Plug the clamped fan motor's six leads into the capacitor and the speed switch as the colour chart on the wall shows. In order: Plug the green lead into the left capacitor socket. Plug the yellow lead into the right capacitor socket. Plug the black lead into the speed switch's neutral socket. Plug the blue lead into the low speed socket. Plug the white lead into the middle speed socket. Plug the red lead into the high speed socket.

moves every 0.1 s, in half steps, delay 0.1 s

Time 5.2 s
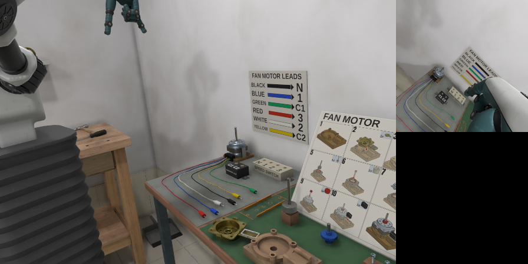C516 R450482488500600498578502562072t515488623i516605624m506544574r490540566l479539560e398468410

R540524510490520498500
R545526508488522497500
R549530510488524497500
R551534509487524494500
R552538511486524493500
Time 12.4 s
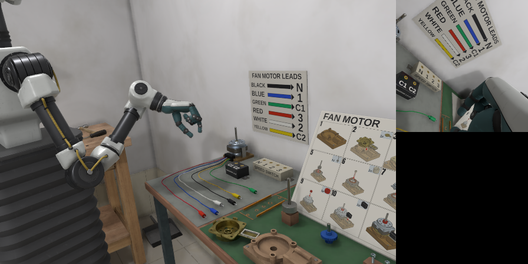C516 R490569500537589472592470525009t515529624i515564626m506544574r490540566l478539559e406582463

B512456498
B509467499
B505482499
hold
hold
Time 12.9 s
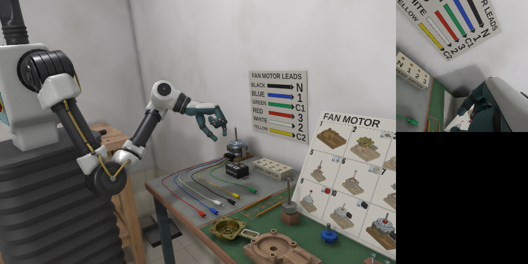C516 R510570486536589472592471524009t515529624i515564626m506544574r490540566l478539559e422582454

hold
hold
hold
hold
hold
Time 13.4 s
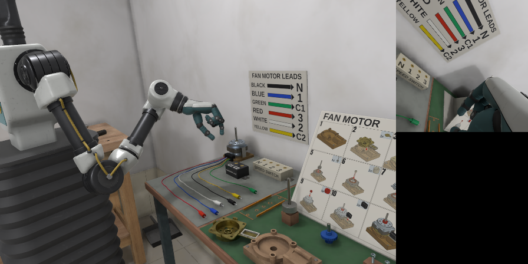C516 R508570487536589472592470524009t515529624i515564626m506544574r490540566l478539559e422582453

hold
hold
hold
R506510501493498501500
R518528500486498502500
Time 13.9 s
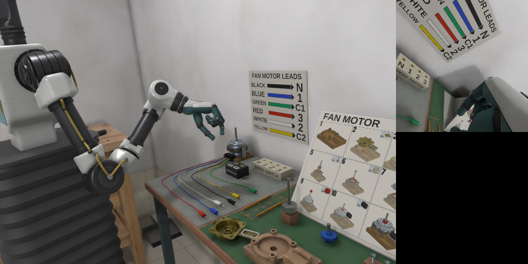C516 R508569487536589472592470525009t515529624i515564626m506544574r490540566l478539559e422582453

R529548498479496503500
R538562498473494505500
R543572498469492505500
R547580498464492505500
R547588498463492504500
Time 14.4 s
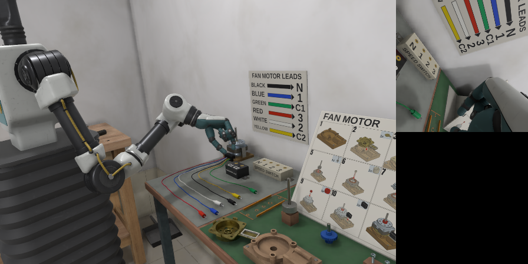C516 R518584486534582454592481535009t515529624i515564626m506544574r490540566l478539559e422582455

R548592496464492505500
R546590495466492506500
R542584496471492506500
R531566499479494503500
R521548499487496500500
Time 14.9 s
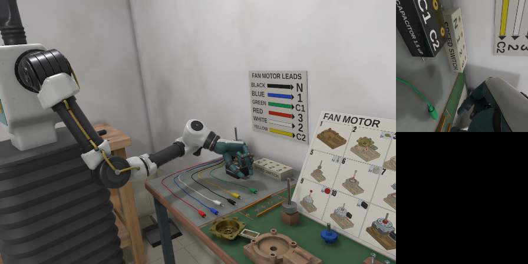C516 R529605484533568435590497543009t515529624i515564626m506544574r490540566l478539559e425582462

R509524500
R500506500498498499500
R497496501
hold
R498498499
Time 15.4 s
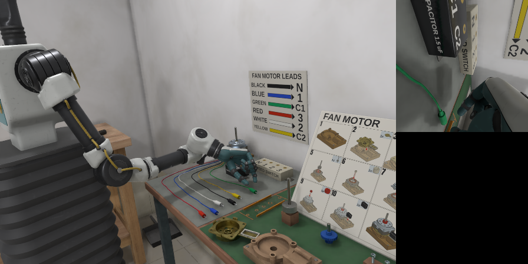C516 R532612484535564431589500545009t515529624i515564626m506544574r490540566l478539559e426581465

R501510498
R502522496500502500500
R499528497
R498526499
R497520501
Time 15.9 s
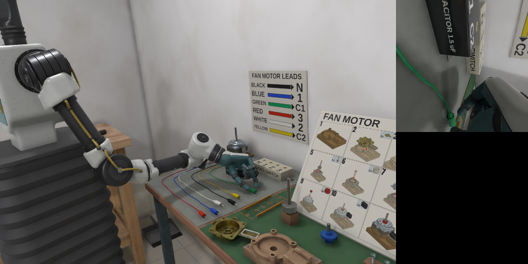C516 R532617483534564431590500544009t515529624i515564626m506544574r490540566l478539559e426581465

R497512501
hold
R497502501i500501500
hold
Ri500501500
Rt501505500i501496500
R500500500
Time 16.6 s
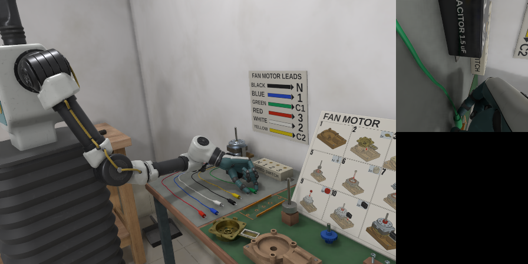C516 R532619483534564431590500544009t514529624i515564625m506544574r490540566l478539559e426581465

R501498498i501495500
R500498496t501505500i501494500
Rt500504500i500494500
Rt500500499i500497500
Rt500506498i501492497m500500499
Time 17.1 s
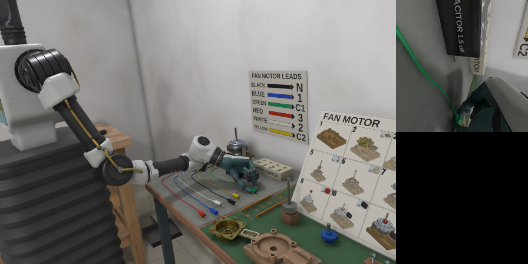C516 R533619483534564431590500545002t515534625i516560626m506544574r490540566l478539559e427581465

Rt501512496i502486495m500500497r500500497l501500497
Rt502517494i503482492
Ri503483493m500500497r500500497
R497498501502500501500t502517494i503483493m500500497r500500497l501500498
R495490502506502501500m500500497l501500498
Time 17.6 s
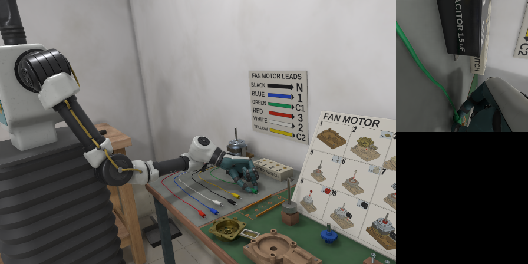C516 R533619482534564431590500545000t515536624i516558625m506544572r490540563l479539557e427581465

R493482506513504500500m500500497r500500497l500500498
R493468510523506498500t502514496i503485495m500500497r500500497l500500498
R494460513531510499500t501509498i501491497m500500497l500500498
R492460512535512501500t501507498i501492498m500500497r500501498l500501498
R490464515537512502500m500500497
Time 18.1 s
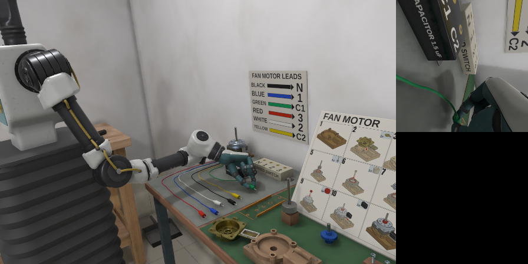C516 R532615484532574441591493540001t515535624i516558626m506544567r490540559l479540554e426581462

R490468517539512501500l500501499
R491468520539512501500m500501498r499501499l500501499
R491470520539512503500
R490474522538512505500
R490476522538512505500r500502499
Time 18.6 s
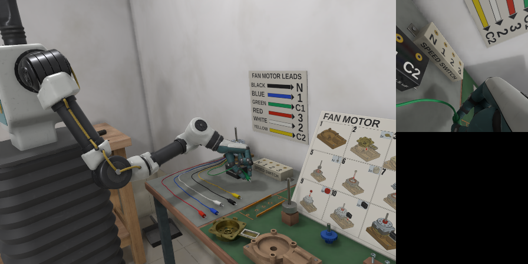C516 R529608490525591466595483526002t515535624i516558626m506545564r490541557l478541552e427581458

R489478523539512503500
R489480523539512503500
R491480524539512503500
R491482524538512505500
R490486526539512505500
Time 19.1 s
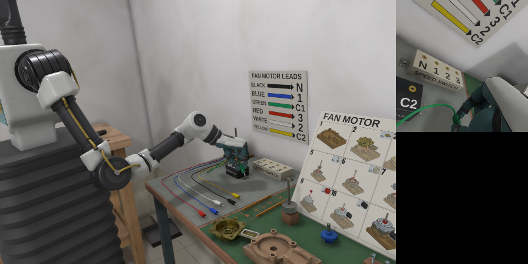C516 R527604496521598493597480510002t515535624i516558626m506545564r490543556l478541552e428580453

R490486526539512505500
R489486528538512505500
R491488529538512505500
R490492531539512505500
R491494533539512505500
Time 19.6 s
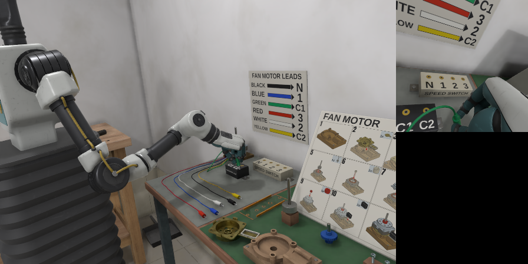C516 R525600505517595528598484492002t515535624i516558626m506545564r490543556l478541551e427580450

R493496534538512505500
R495500538537512506500
R495504538534512507500
R499506535526510506500
R501506531520508505500
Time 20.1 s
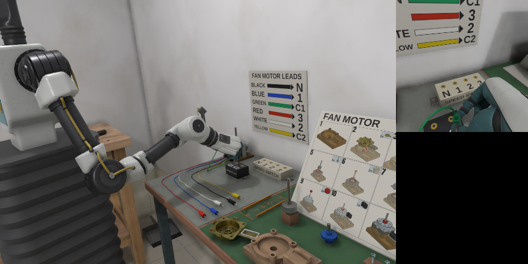C516 R523600515517581556597495477002t515535624i516558626m506545564r490543556l478541551e425581451

R501502521
hold
R499498502500500500500
R498498499
R499496502
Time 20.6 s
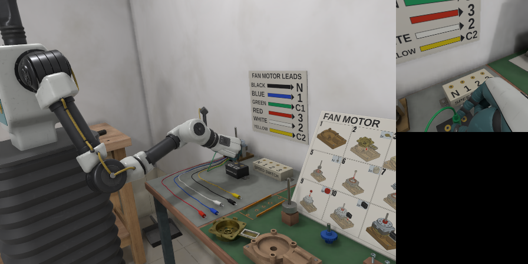C516 R524601519517577562596500474002t515535624i516558626m506545564r490543556l478541551e424582454

R502498510
R505500522499500497500
R507504528500500496500
R506506525500500496500
R504510515
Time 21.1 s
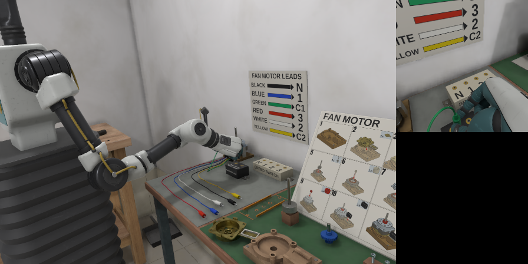C516 R525602523518576562596498474002t515535624i516558626m506545564r490543556l478541551e424582459

R500510509
R498510504
R497508501
hold
hold
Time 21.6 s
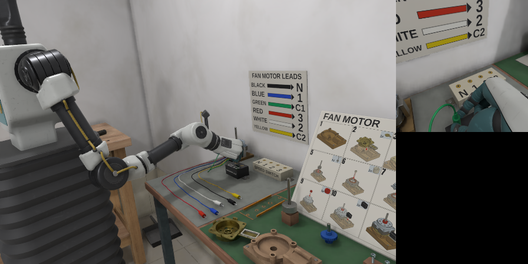C516 R526605525519576562596497474002t516535624i516558626m506545564r490543556l478541551e424582461

Rt500510497i502490496
Rt500511497i502489496
R499500502t500515495i502485494
R497506501t501519493i503482493
R496514500t501521492i504479491m500500499
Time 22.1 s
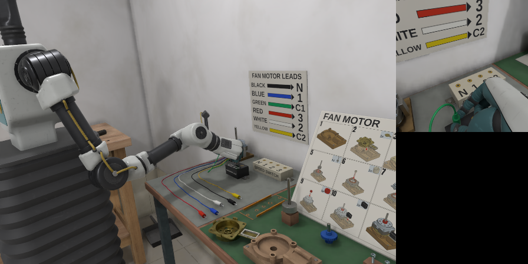C516 R526605525519576562596497474001t516535624i516557625m506545564r490543556l478541551e424582461

R496516500
R499510502r500500499l500501499
hold
hold
R497506501499500502500t500515495i503484494
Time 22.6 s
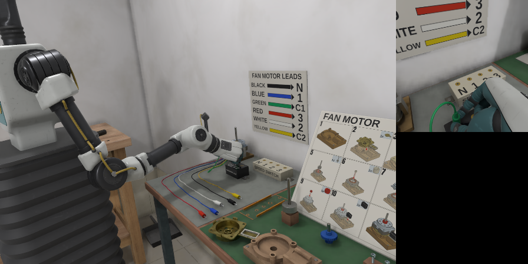C516 R526607524519576562596497474000t517536624i516557625m507545563r490543556l478542551e423582461

R496502503t500505498i501494498
R498488504498500504500t500499500i500501500
R500474504t500497500i499503500
R500468504501500503500t500497500i499503500
R498472504501500503500
